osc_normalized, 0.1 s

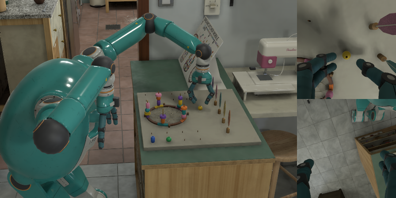R 262 -238 1055, 0 0 -100, 0 100 0, 126, tips 0 -75 146, 12 74 147, -12 74 147. L 544 328 899, 0 -2 -100, 98 -20 1, 39, tips 0 28 146, 12 -28 147, -12 -27 147. Base. Camera 610 -1412 1826, -15 87 -47, 99 17 -1

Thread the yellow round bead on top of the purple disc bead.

[0.000, 0.000, 0.000, 0.000, 0.000, 0.000, -1.00, 0.000, 0.000, 0.000, 0.000, 0.000, 0.000, 0.000, 0.000, 0.000, 0.005, 0.000, -0.035, 0.000, 0.000, 0.000, 0.42, 0.000, -0.017, 0.000, 0.000, 0.020, 0.000, 0.000, 0.015, 0.000, 0.000, 0.000, 0.000]
